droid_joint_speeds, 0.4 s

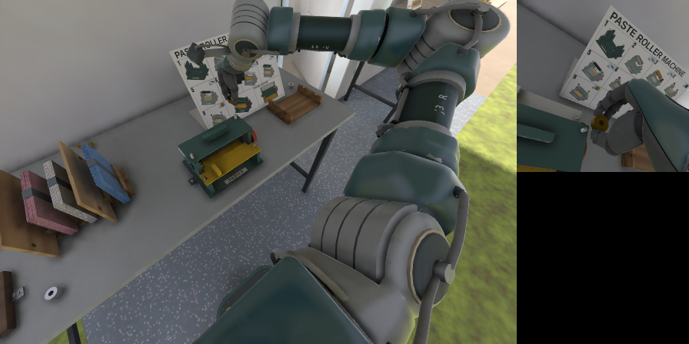R joints 128 70 -121 116 -108 68 -121, 526 -289 216, 0 0 -100, 98 -19 0, 18, tips 15 28 124, 24 61 125, 6 62 125, -10 43 56, -22 42 51. Torso joints 637. Base. Head -39 57. Camera 106 -47 547, 42 -35 -84, -63 -77 0

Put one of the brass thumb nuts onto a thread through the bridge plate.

[-0.15, 0.19, 0.06, -0.19, 0.54, -0.46, -1.40, 0.96, 0.000, 0.000, 0.000, 0.000, 0.000, 0.000, 0.000, 0.000, 0.000, 0.000, 0.000, 0.000, 0.000, 0.000, 0.000, 0.000, 0.000, 0.000, 0.000, 0.00, 0.00]
